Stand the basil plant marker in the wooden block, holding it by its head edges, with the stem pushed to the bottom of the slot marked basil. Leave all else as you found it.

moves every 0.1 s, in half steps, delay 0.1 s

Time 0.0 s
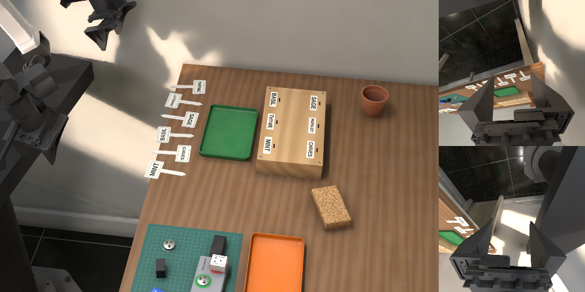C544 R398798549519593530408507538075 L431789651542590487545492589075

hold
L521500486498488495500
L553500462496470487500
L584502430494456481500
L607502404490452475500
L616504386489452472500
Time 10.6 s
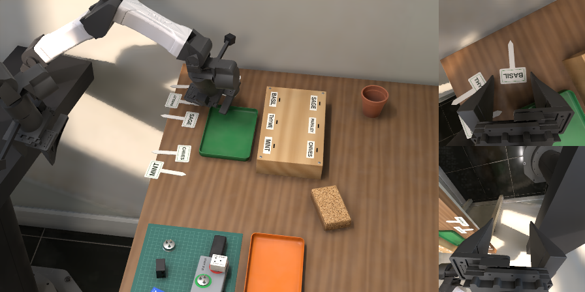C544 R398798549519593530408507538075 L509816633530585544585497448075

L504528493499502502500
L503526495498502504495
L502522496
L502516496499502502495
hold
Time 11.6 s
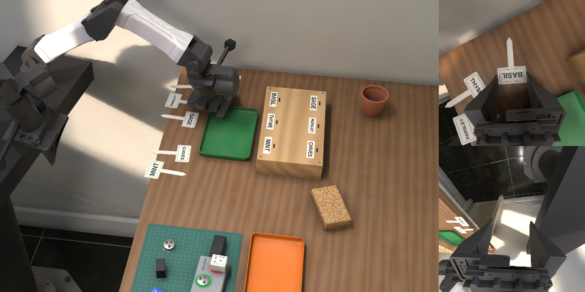C544 R398798549519593530408507538075 L509820633530584546585498447059

L495492493492492498500
L492472494486482493495
L498456490476468481500
L505448485466454470504
L517448475454444459500
L527450469446436452500
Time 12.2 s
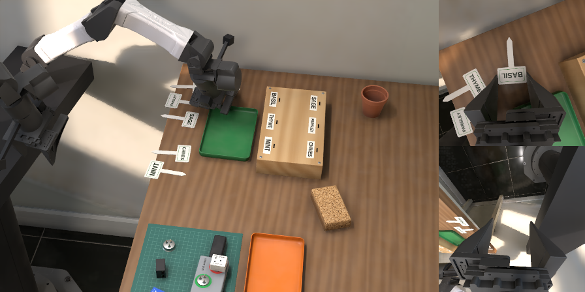C544 R398798549519593530408507538075 L510815632532585542589488456059

L533456465438432451500
L536460464435432452500
L539462463430434452500
L542460461428434452500
L546458458425436453500
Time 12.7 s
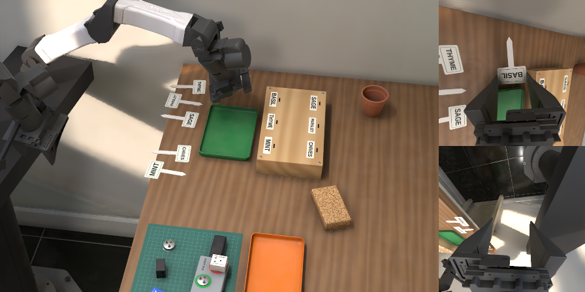C544 R398798549519593530408507538075 L518803627547584527588452498059

L552454455421438453500
L550456454419442457500
L550454454416444458500
L553448453412448458500
L557438453408450456500
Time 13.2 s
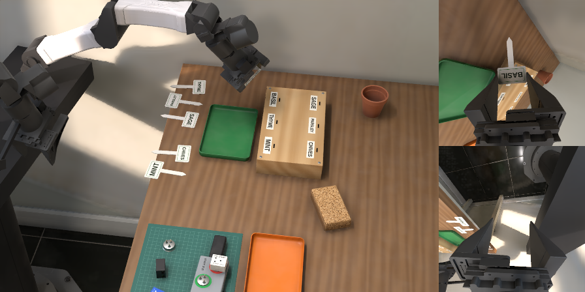C544 R398798549519593530408507538075 L527792621564576511563439549059

L560432452405452457500
L564426449404456456500
L561424450403460458500
L556424455406466460500
L553432462415472464500
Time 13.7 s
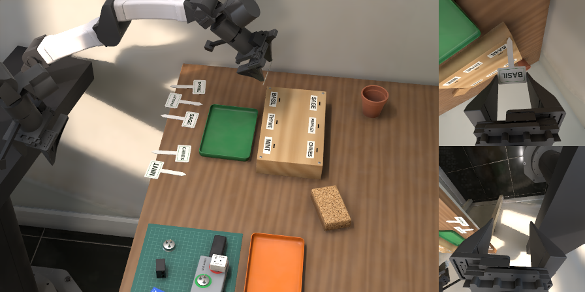C544 R398798549519593530408507538075 L536784615578562497533464587059

L547440470429478467500
L534462477447484476500
L521482486
L512490490480496490500
L507498495489498495500
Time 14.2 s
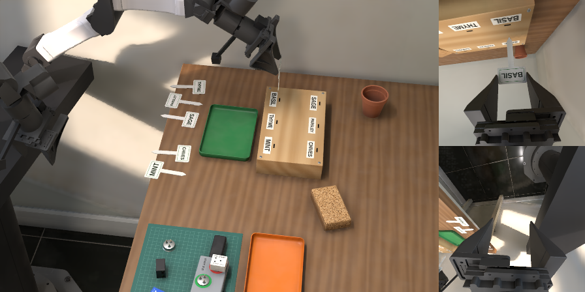C544 R398798549519593530408507538075 L541779611586549488516495599059

L504498497
L503496499496500498500
L504490497497500496500
hold
hold
